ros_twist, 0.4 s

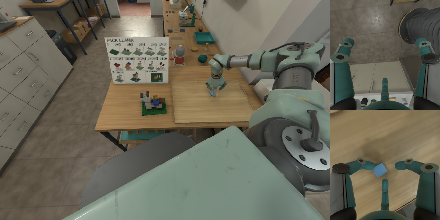R 408 -586 871, -9 -30 -95, -97 -21 16, 49, tips 0 -33 134, 28 16 134, -28 17 134. L 291 448 1167, 0 0 -100, 0 -100 0, 142, tips 0 82 147, 71 -41 147, -71 -41 147. Base. Head -27 56. Camera 87 -32 1437, 50 -25 -83, -45 -89 0

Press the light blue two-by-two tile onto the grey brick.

right_twist: {linear: {x: 0.000, y: 0.001, z: -0.025}, angular: {x: 0.00, y: 0.00, z: 0.00}}
right_gripper: {position: 0.049}
right_thumb: {thumb_x: 0.000, thumb_y: 0.000, thumb_z: 0.000}
right_index: {index_x: 0.000, index_y: 0.000, index_z: 0.000}
right_middle: {middle_x: 0.000, middle_y: 0.000, middle_z: 0.000}
left_twist: {linear: {x: 0.000, y: 0.000, z: 0.000}, angular: {x: 0.00, y: 0.00, z: 0.00}}
left_gripper: {position: 0.142}
left_thumb: {thumb_x: 0.000, thumb_y: 0.000, thumb_z: 0.000}
left_index: {index_x: 0.000, index_y: 0.000, index_z: 0.000}
left_middle: {middle_x: 0.000, middle_y: 0.000, middle_z: 0.000}
cmd_vel: {linear: {x: 0.000, y: 0.000}, angular: {z: 0.000}}
head: {pan: 0.00, tilt: 0.00}
